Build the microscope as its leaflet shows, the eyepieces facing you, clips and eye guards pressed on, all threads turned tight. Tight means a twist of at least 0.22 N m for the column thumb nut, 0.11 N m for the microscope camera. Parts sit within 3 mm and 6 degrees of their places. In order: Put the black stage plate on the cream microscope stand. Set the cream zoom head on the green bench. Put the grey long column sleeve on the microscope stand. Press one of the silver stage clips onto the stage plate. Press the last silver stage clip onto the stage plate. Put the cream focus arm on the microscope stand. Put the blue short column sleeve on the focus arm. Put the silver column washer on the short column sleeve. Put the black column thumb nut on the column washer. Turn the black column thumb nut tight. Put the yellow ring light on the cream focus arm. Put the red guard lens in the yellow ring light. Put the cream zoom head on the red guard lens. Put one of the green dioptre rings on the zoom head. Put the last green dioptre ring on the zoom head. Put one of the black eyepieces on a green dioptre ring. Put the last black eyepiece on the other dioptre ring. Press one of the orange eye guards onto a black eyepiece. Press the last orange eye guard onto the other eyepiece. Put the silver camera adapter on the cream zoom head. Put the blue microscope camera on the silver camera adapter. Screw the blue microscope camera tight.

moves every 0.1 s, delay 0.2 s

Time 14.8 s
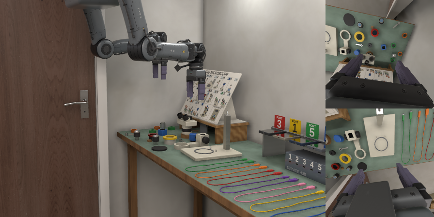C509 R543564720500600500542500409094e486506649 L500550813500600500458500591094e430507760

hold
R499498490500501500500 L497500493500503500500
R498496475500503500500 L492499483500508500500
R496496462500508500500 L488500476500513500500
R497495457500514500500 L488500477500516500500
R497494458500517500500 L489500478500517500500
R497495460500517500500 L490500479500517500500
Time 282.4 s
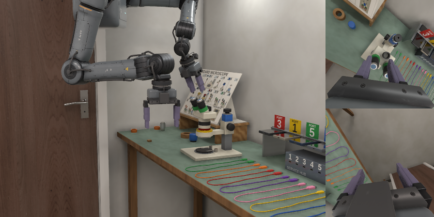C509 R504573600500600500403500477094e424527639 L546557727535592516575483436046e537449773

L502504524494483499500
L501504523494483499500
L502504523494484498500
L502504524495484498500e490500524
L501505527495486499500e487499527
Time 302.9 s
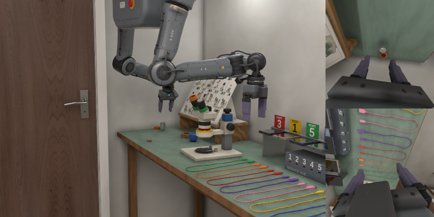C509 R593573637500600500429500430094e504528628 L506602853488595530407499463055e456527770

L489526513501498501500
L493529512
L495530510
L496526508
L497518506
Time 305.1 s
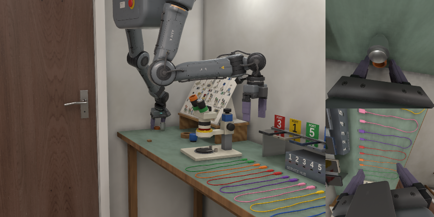C509 R593573637500600500429500430094e504528628 L495630866486594531409500458055e473521787

hold
L500500500500500500461
L500498500
L500487500
L501474499
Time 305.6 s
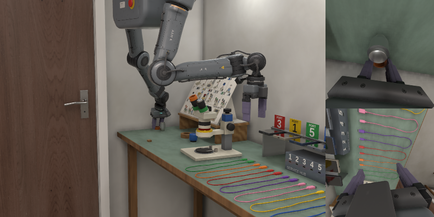C509 R593573637500600500429500430094e504528628 L495630866486594531409500458036e473521787

L504463496500502500500e470508481
L509456492499504500500e470507480
L516455485499507499500e477507479
L523457479498509498500e484507478
L530463473498512498500
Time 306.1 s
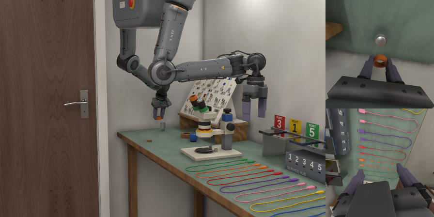C509 R593573637500600500429500430094e504528628 L498612864488594531407500462036e461525778

L534468470498515498500
L537475467498517498500
L539479465498517497500
L540482464499517497500
L540484464500516497500
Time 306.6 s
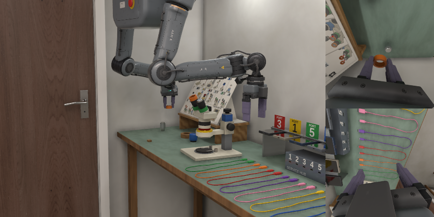C509 R593573637500600500429500430094e504528628 L516594848500595530401503488036e455528766

L540485464500516497500
L539485464500517497500
L538485462501517497500
L535484460502516497500
L532483458502517497500
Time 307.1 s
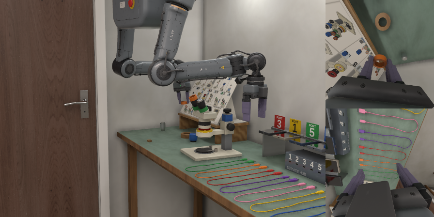C509 R593573637500600500429500430094e504528628 L538585827514595528402509520036e457530759

L529483456502517496500
L526483454502516496500
L522482453503516497500e489497507
L518482452504516497500
L514482452504516496500
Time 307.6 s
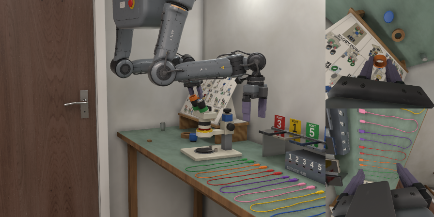C509 R593573636500600500429500430094e504528628 L554575802528592526414513549036e454530757

L510482449505516496500
L507482448505516496500
L502483452505515496500
L500484453505514496500
L497486459505512497500
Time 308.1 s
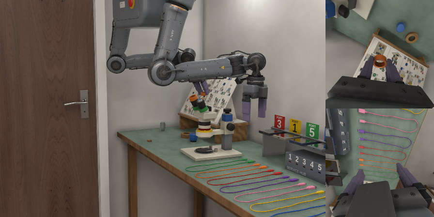C509 R593573637500600500429500430094e504528628 L559565775542588523434512574036e447525772

L496489466504510498500
L495491469503509498500
L495491470503508497500
L494491473504507498500
L494491475505507498500e552471522
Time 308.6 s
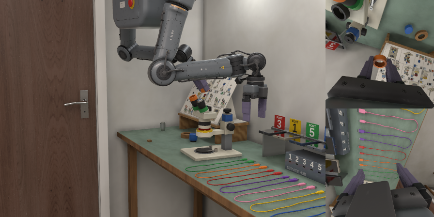C509 R593573636500600500429500430094e504528628 L557559754552583521451508587036e459510801

L493492473504507498500e547477511
L493490469505509498500e548485500
L488489457507511498500e555492487
L488486451508512496500e559497476
L488487449508512496500
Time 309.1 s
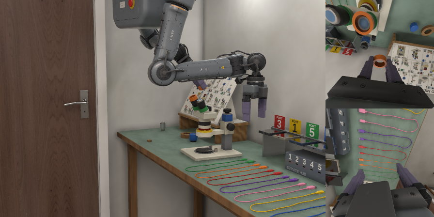C509 R593573637500600500429500430094e504528628 L552554738558579520465501594036e488495812

L487492449508510497500
L487499450506508498500
L490509459504505498500
L494522477502503499500
L499527492
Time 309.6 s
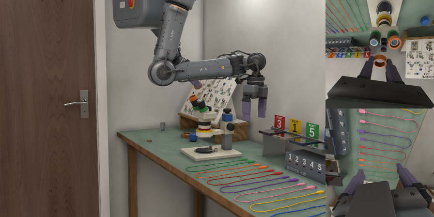C509 R593573636500600500429500430094e504528628 L545550710567572518484490598036e514500792

L503523500
L504515501500500500500
hold
hold
hold
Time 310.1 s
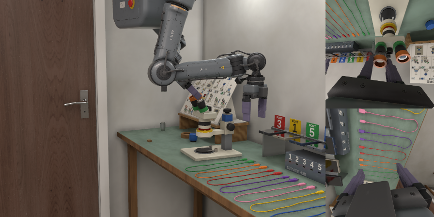C509 R593573637500600500429500430094e504528628 L545561707568571518485489598036e520500783

L500500500
L501502501
L501503501
L502504501
L502505500
L502505501
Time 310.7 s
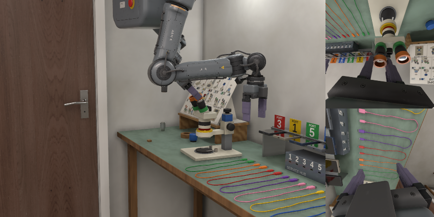C509 R593573637500600500429500430094e504528628 L546562707568571518485489598036e521500784

L502504501
L502504501
L502504501
L502504501
L502505501500500500500
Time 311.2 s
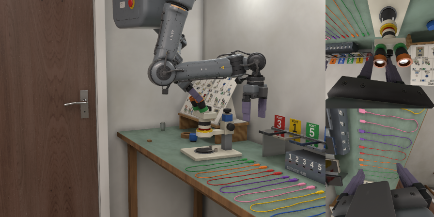C509 R593573637500600500429500430094e504528628 L547564707568571518485489598036e521500783

L503506502
L503507502
L504509503
L504510503
hold
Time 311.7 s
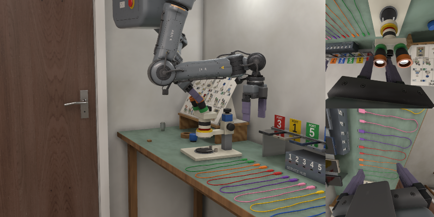C509 R593573637500600500429500430094e504528628 L547564707568571518485489598036e522499782

hold
L504510505
L505511505
L505512505
L505512504
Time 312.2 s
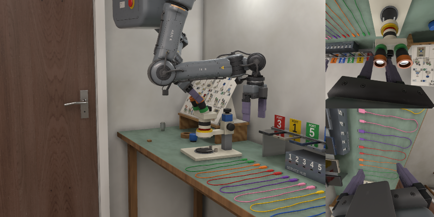C509 R593573636500600500429500430094e504528628 L547564707569570518485490598036e523499782

hold
L505512505
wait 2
L503509504
L502505504
L500501503
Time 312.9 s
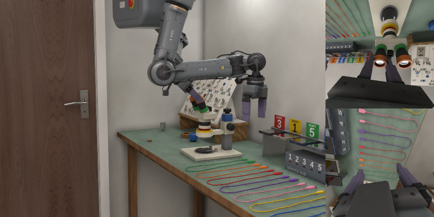C509 R593573636500600500429500430094e504528628 L547565707569570518485489598036e523499782

L499498502
L499498500
L499499500
L500501500
L501503501
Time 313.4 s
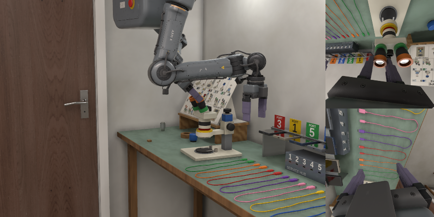C509 R593573637500600500429500430094e504528628 L547564708568571518485489598036e522499783

hold
hold
L500500500
hold
hold
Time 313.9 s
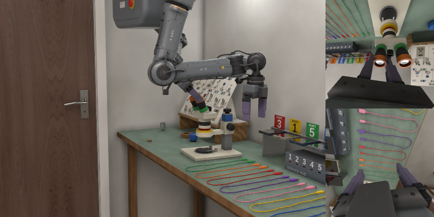C509 R593573637500600500429500430094e504528628 L547564708568571518485489598036e522499783

hold
L500500500500500500510
L500500500500500500507
hold
hold
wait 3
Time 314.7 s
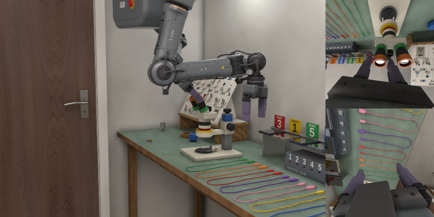C509 R593573637500600500429500430094e504528628 L547564708568571518485489598043e522499783

hold
L497498499
L490491498
L486483497
L489474497
L495470498500501500500
L500473499501502500500
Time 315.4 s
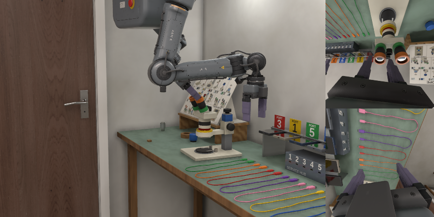C509 R593573637500600500429500430094e504528628 L543560707568571518485489598043e521500783

L504480497502505500500
L509488493503509499500
L513494491505513499500
L515497490506516499500
L514499489507518500500
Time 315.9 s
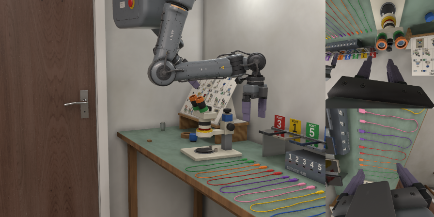C509 R593573637500600500429500430094e504528628 L544548705569571514493487599043e518501786

L513500490507518500500
L512501490507517500500
L512501491508517500500
L510500491508517500500
L510500492507517500500
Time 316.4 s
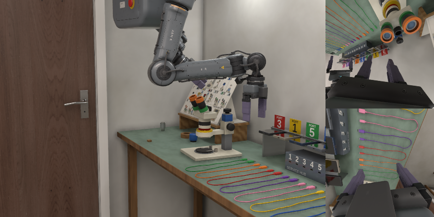C509 R593573637500600500429500430094e504528628 L552547699572569500525474593043e522496787

L509501492508517500500
L508501493509517500500
L507501494508517500500
L507501496508516500500
L507501496509516500500
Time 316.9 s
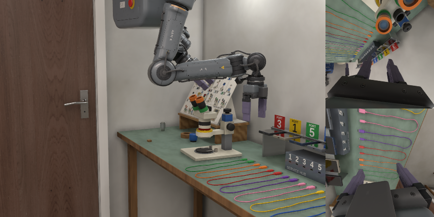C509 R593573637500600500429500430094e504528628 L557547694570570488553460575043e525491788

L506502496509516501500
L505502498509516501500e507489500
L504502499509516500500e511483499
L504502499510517500500e510484499
L503502500510516501500e510485498
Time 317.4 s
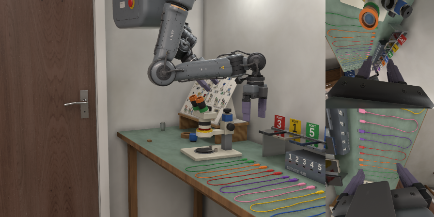C509 R593573637500600500429500430094e504528628 L560548692564574479573450547043e529486789

L504501501509516502500
L503502503509516502500
L502502504510516501500
L501502505510516501500
L502501505510516502500
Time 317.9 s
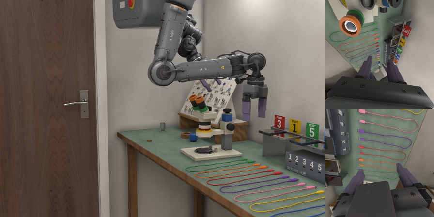C509 R593573637500600500429500430094e504528628 L562549693555579473583446512043e534476788

L501500507510516503500
L501500508510516503500
L500500509510515503500
L500499510509515503500e505482498
L500499511509516503500e505479499
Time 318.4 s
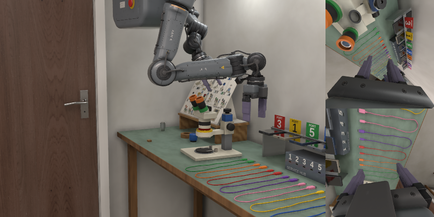C509 R593573637500600500429500430094e504528628 L563550696544586474583450475043e538467788

L499498513510516504500e505480497
L499497513510515504500
L498496514509515505500
L498495515509516505500
L498494517509515506500
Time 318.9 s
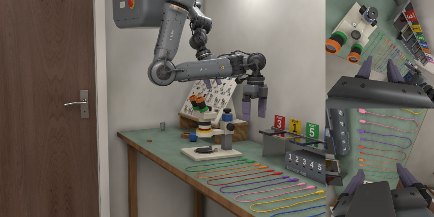C509 R593573637500600500429500430094e504528628 L563549703531593479574463444043e541457787

L497493517509515506500
L496491518509515507500
L496490519509515508500
L496490519509514508500
L495492518508513507500
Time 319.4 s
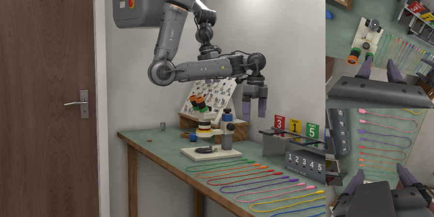C509 R593573637500600500429500430094e504528628 L561545712515598489556482419043e541447786

L495499515506511506500
L497514510504507504500
L499528505502503502500e504514493
Re500500499 L500541501e505523492
L500546500
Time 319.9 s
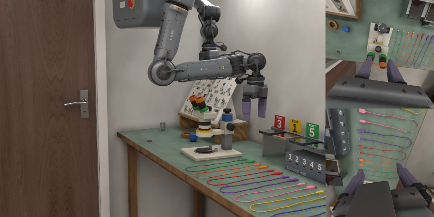C509 R593573637500600500429500430094e504528628 L559544721502600500538499408043e542442785

L500542500500500500500
L500535500
L500527500
L500518500
L500508500
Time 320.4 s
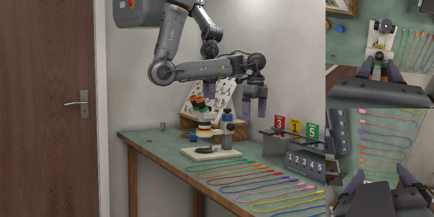C509 R593573637500600500429500430094e504528628 L559567721501600501537500407043e544456780

hold
L500500500
hold
L500503500
L501510500
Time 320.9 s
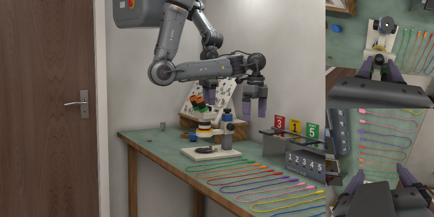C509 R593573637500600500429500430094e504528628 L559571721501600501537500407043e544460780

L501514500
L501514500500499501500
L501510501
hold
L500501500
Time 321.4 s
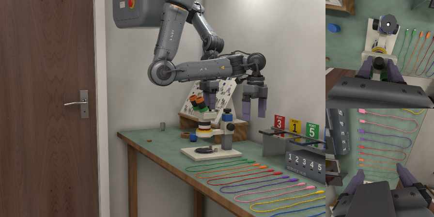C509 R593573637500600500429500430094e504528628 L559577721500600501538501408043e543463778

hold
hold
L500500500500500500460
L500500500500500500460
L500500500500500500460
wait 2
L500500500500500500467
hold
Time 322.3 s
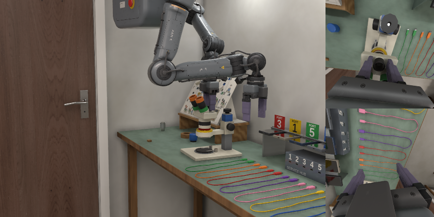C509 R593573637500600500429500430094e504528628 L559578721500600501538500408033e543464778

hold
L500499499500501500500
L499499499500503500500
L498500499500503500500
L499500499500502500500
L499500500
hold
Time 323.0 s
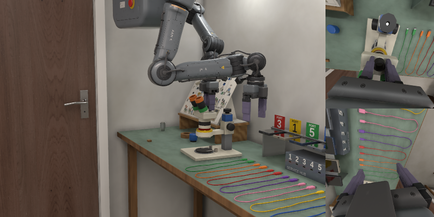C509 R593573637500600500429500430094e504528628 L559578721501600501536500407032e543464778

hold
hold
L498500501500499500500
hold
hold
L499500500500500501500
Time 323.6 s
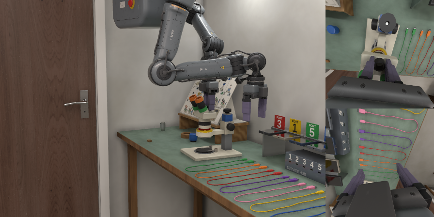C509 R593573637500600500429500430094e504528628 L559578721501600500535500406032e543464778

hold
hold
L499500500500500501517
hold
hold
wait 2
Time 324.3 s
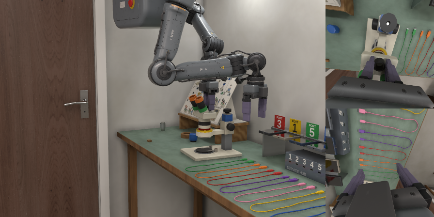C509 R593573637500600500429500430094e504528628 L559578721501600500536500407032e543464778

hold
L501493500
L500481500
L499476511500498500500e498480513
L496480528500496500500e491478526
